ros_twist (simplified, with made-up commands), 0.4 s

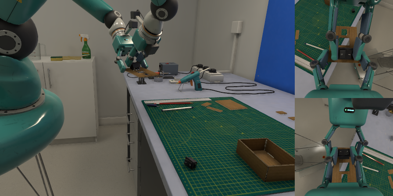R 438 -227 201, 30 65 -69, 94 -33 10, 33. L 443 -224 172, -25 -65 -71, -94 35 1, 80. Camera -141 -675 299, 79 53 -30, 56 -83 2

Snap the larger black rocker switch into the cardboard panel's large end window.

right_twist: {linear: {x: 0.008, y: -0.017, z: -0.017}, angular: {x: 0.30, y: 0.14, z: -0.01}}
right_gripper: {position: 0.026}
left_twist: {linear: {x: 0.000, y: 0.000, z: 0.000}, angular: {x: 0.00, y: 0.00, z: 0.00}}
left_gripper: {position: 0.074}
